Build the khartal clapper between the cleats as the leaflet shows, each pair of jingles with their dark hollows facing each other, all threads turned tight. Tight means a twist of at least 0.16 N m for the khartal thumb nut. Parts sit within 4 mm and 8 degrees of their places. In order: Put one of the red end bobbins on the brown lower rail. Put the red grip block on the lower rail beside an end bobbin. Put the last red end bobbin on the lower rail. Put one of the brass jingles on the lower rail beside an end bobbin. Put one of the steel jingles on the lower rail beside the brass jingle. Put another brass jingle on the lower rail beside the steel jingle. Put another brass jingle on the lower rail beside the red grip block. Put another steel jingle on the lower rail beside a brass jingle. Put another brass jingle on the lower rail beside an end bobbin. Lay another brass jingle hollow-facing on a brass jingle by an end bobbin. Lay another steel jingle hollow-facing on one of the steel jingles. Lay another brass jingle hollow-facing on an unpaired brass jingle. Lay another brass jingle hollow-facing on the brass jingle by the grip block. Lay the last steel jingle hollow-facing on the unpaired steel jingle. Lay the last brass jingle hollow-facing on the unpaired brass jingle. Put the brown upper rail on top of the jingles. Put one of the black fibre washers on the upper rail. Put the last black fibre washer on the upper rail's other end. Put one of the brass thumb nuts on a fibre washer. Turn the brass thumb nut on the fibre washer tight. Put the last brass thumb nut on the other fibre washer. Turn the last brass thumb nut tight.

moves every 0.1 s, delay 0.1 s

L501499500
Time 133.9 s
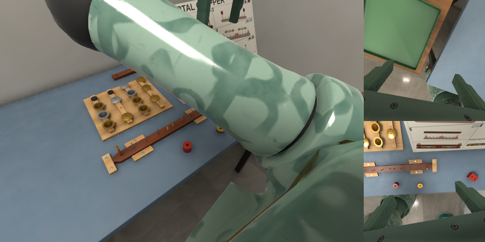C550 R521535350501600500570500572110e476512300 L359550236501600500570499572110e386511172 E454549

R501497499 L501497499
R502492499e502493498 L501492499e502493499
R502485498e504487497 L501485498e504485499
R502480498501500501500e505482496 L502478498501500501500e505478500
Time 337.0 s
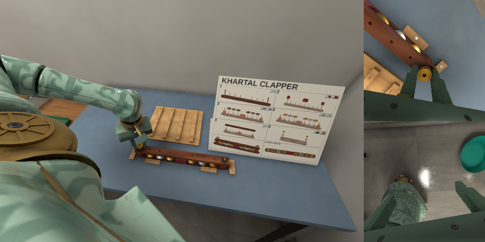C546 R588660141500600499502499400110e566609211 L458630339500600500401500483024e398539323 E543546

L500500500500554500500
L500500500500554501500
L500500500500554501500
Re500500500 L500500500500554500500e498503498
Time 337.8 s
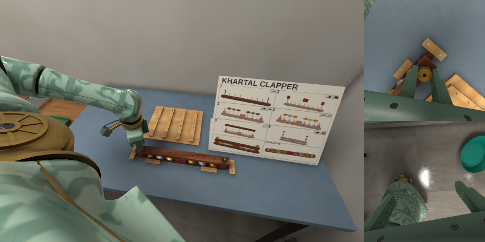C546 R588660141500600499502499400110e566609211 L458630339500600500487500599024e398540323 E543546

L500500500500511500500
hold
hold
L500500500500500500512
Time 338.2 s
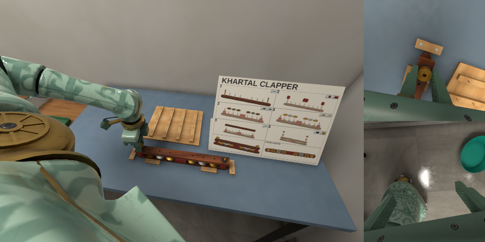C546 R588660141500600499502499400110e566609211 L458630339500600500506500600024e398540323 E543546

hold
hold
hold
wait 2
L500499500500477500500
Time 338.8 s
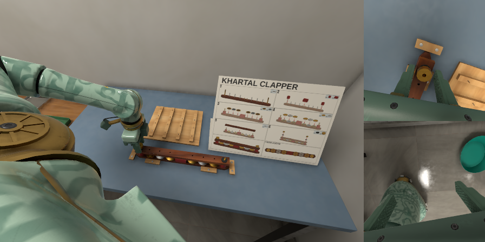C546 R588660141500600499502499400110e566609211 L458630339500600500506500600036e398540323 E543546

L500499500500455499500
L500500500501447499500
L499500499501447500500
L500499499500446500500
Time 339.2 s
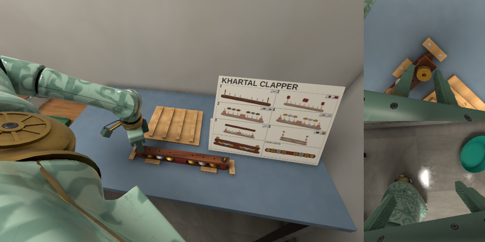C546 R588660141500600499502499400110e566609211 L458630339500600500446500584036e398539323 E543546

L500499500500446499500
L500500500500446499500
L500500500500446499500
L500500500500446500500
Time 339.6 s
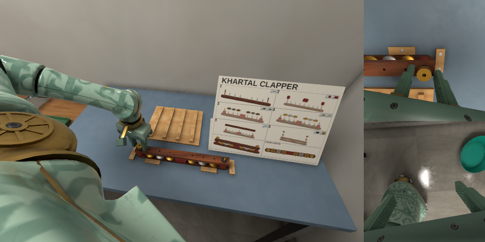C546 R588660141500600499502499400110e566609211 L458630339500600500402500518036e398539323 E543546

L500499500500446500500
L500499499500446499500
L500500499500447499500
L500500500500447500500
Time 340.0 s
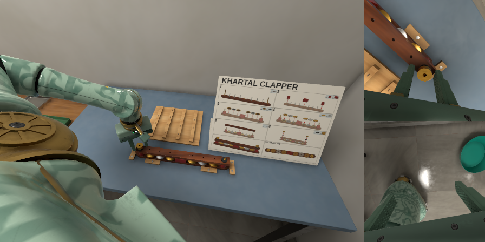C546 R588660141500600499502499400110e566609211 L458630339500600500419500441036e398539323 E543546

L500499500500446500500
Re500500500 L500499500500446500500e499503498
L500500500500446499500
L500500500500446499500
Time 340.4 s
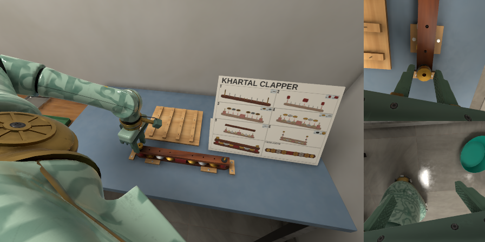C546 R588660141500600499502499400110e566609211 L458629340500600500488500401036e397540323 E543546

L499500499500447500500
L500499500500446500500
L500499500500446499500
L500500500500446499500
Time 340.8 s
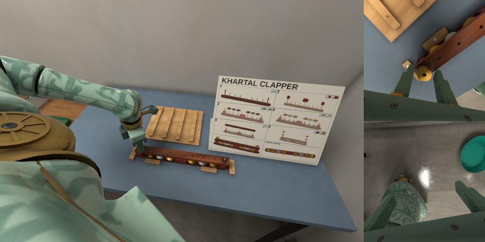C546 R588660141500600499502499400110e566609211 L458629340500600500564500423036e397539323 E543546

L500500499500447499500
L500499500500446499500
L500499500500446500500
L500500500500446500500
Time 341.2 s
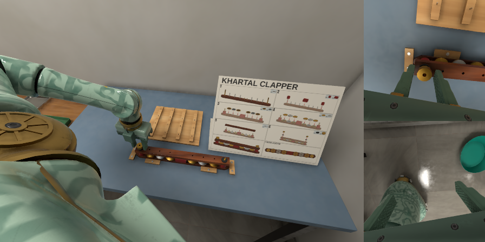C546 R588660141500600499502499400110e566609211 L458629339500600500600500493036e398539323 E543546

L500500500500450499500
L500500499500469499500
L500499499500489500500
hold
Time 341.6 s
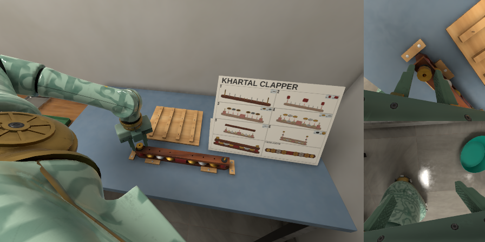C546 R588660141500600499502499400110e566609211 L458629339500600500587500549036e398539323 E543546

hold
L500500500500500500464
hold
hold
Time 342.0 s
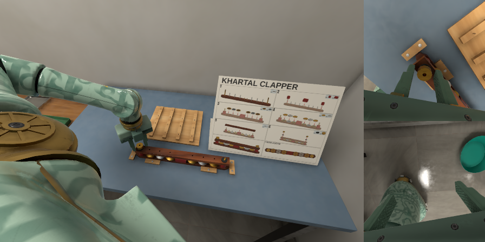C546 R588660141500600499502499400110e566609211 L458629339500600500587500549025e398539323 E543546

hold
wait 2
L500500500500523500500
L500500500500546500500
L500500500500553500500
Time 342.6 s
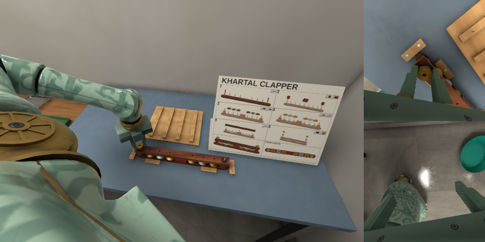C546 R588660141500600499502499400110e566609211 L458629339500600500596500527025e398539323 E543546

L500500500500553501500
Re500500500 L500500500500554501500e499503499
L500500500500554501500
L500500500500554501500
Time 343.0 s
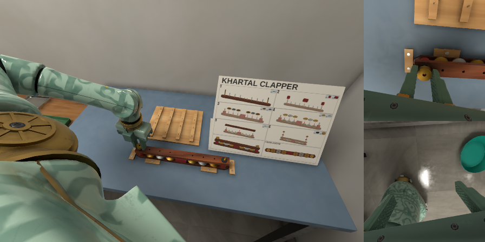C546 R588660141500600499502499400110e566609211 L458629339500600500586500450025e397539323 E543546

L500500500500554501500
L500500500500554501500
L500500500501554501500
L500500500501554500500
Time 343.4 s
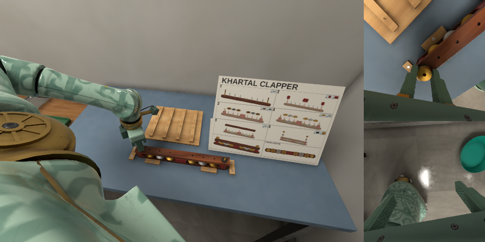C546 R588660141500600499502499400110e566609211 L458629339500600500522500403025e398539323 E543546

L500500500500553500500
L500500500500554501500
L500500500500554501500
L500500500500554501500
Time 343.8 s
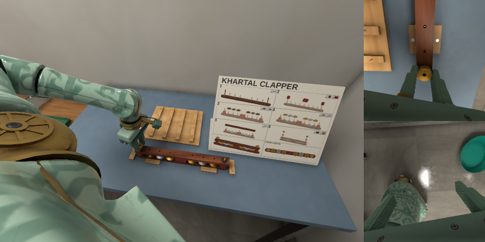C546 R588660141500600499502499400110e566609211 L458629339500600500445500417025e398539323 E543546

L500500500500554500500
L500500500500554500500
L500500500500553501500
L500500500500554501500
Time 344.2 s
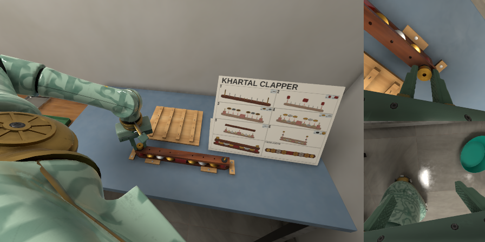C546 R588660141500600499502499400110e566609211 L458630339500600500401500483025e398539323 E543546

Re500500500 L500500500500554501500e499503499
L500500500500554500500
L500500500500554500500
L500500500500554501500
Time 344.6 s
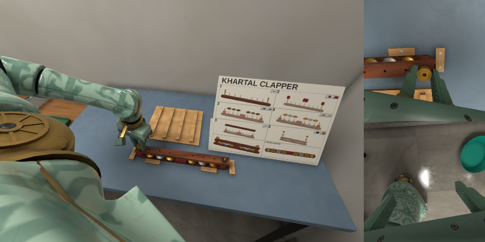C546 R588660141500600499502499400110e566609211 L458630339500600500420500560025e398540323 E543546

L500500500500553501500
L500500500500553500500
L500500500500550500500
L500500500500532500500
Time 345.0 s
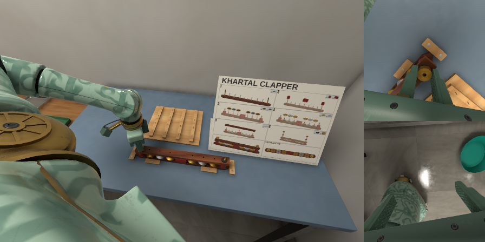C546 R588660141500600499502499400110e566609211 L458630339500600500488500599025e398539323 E543546

hold
hold
hold
L500500500501500500511
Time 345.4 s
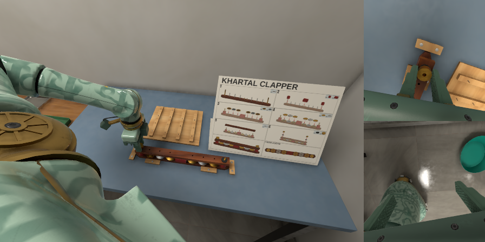C546 R588660141500600499502499400110e566609211 L458630339500600500506500600025e398539323 E543546

hold
L500500500500500500500
hold
hold
hold
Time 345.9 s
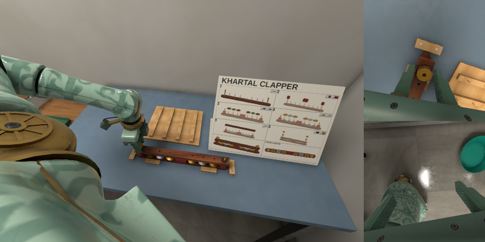C546 R588660141500600499502499400110e566609211 L458630339500600500506500600036e398539323 E543546

L500500500500478500500
L500500500500455500500
L500500499500446500500
L500499499500446499500
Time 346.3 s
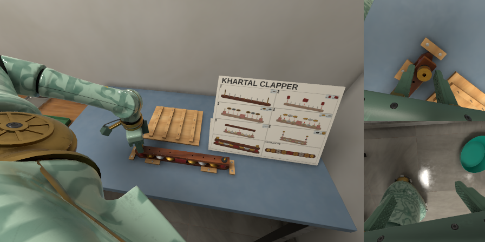C546 R588660141500600499502499400110e566609211 L458630339499600500454500589036e398539323 E543546

L500499500500446499500
L499500500500446500500
L500500500500446500500
L500500500501446500500
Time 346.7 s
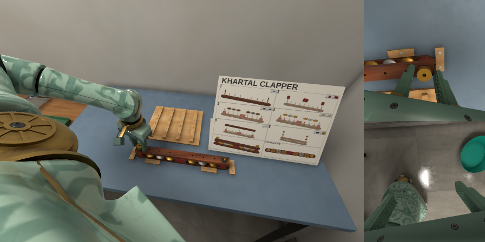C546 R588660141500600499502499400110e566609211 L458630339500600500404500528036e398539323 E543546

L500500500501446500500
Re500500500 L500499500500447499500e498503498
L500499500500446499500
L500499500500446499500
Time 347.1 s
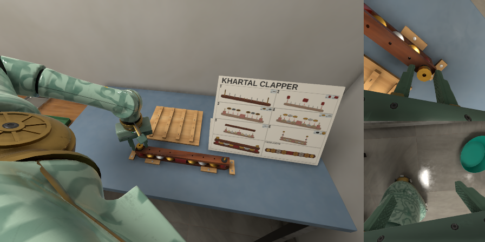C546 R588660141500600499502499400110e566609211 L458630340500600500414500449036e397540323 E543546

L499500499500446500500
L500500500500447500500
L500500499500446499500
L500500500500446499500
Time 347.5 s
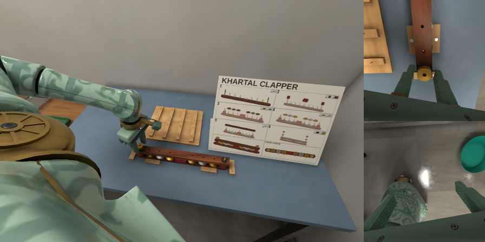C546 R588660141500600499502499400110e566609211 L458630339500600500477500403036e397539323 E543546

L500500500500446500500
L500500500500446500500
L500499500500446499500
L500499499500446499500
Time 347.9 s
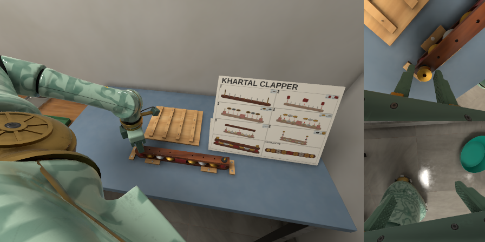C546 R588660141500600499502499400110e566609211 L458630339500600500555500417036e398539323 E543546

L500500499500447499500
L500500500500446499500
L500500500500446500500
L500500500500446500500
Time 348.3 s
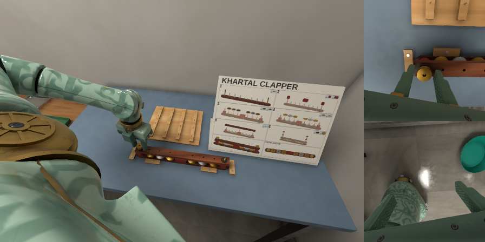C546 R588660141500600499502499400110e566609211 L458630339500600500599500483036e398539323 E543546

L500499500500446499500
L500499500500450499500
L500500499500469500500
L500500500500489500500
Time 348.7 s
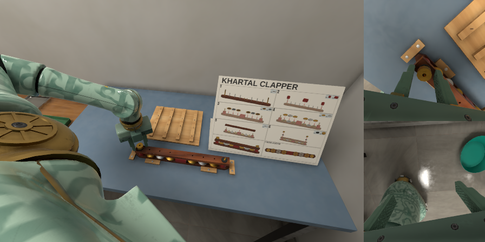C546 R588660141500600499502499400110e566609211 L458630339500600500588500548036e398539324 E543546

hold
hold
L500500499500501500464
hold
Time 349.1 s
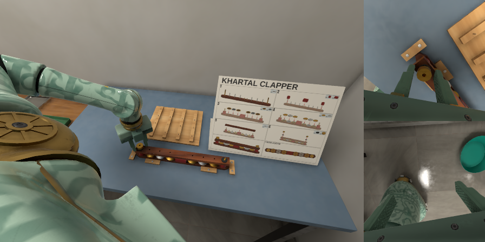C546 R588660141500600499502499400110e566609211 L458630339500600500587500549031e398539323 E543546

L500500500500500500500
hold
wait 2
L500500500500523500500
L500500500500546500500
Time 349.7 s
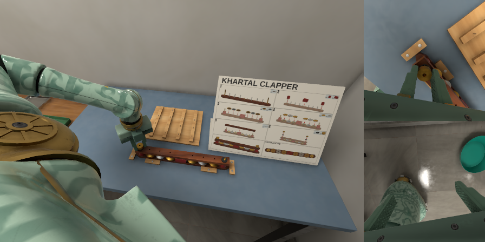C546 R588660141500600499502499400110e566609211 L458630339500600500589500545025e398539323 E543546

L500500500500554501500
L500500500500554501500
L500500500500555500500
L500500500500555501500
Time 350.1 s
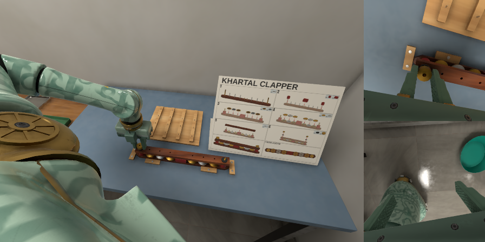C546 R588660141500600499502499400110e566609211 L458630339500600500594500467025e398539323 E543546

L500500500500555501500
L500500500500554501500
L500500500500554500500
L500500500500554501500
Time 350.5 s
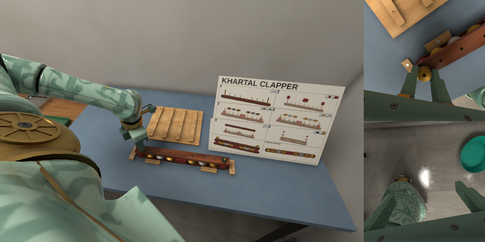C546 R588660141500600499502499400110e566609211 L458630339500600500540500408023e398538324 E543546

L499500500500555501500
L499500500500555501500
L499500500500555501500
L500500500500555501500
